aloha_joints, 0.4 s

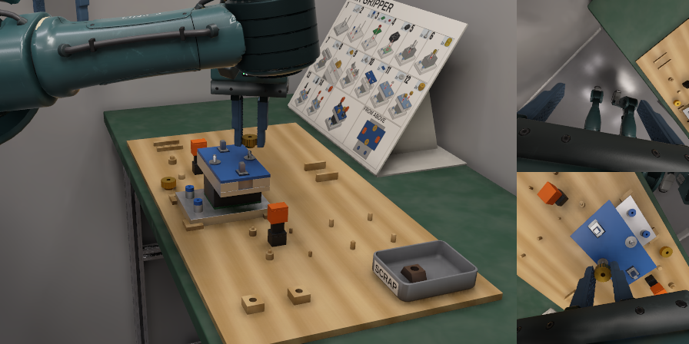R joints 108 60 -108 105 -82 86 -165, 446 -297 122, 0 0 -100, -47 88 0, 23. L joints 116 35 -98 87 -70 98 -128, 489 169 255, 0 0 -100, 0 -100 0, 110. Torso joints 328. Base. Camera -336 -853 484, 75 52 -40, 57 -82 1
[2.017, 0.608, -1.714, 1.512, -1.213, 1.707, -2.239, 1.00, 1.888, 1.050, -1.884, 1.836, -1.430, 1.492, -2.873, 0.21, 0.328, 0.000, 0.000, 0.000]

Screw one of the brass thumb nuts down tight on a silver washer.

[2.017, 0.608, -1.714, 1.511, -1.213, 1.707, -2.238, 1.00, 1.860, 1.057, -1.893, 1.845, -1.454, 1.464, -2.885, 0.16, 0.328, 0.000, 0.000, 0.000]
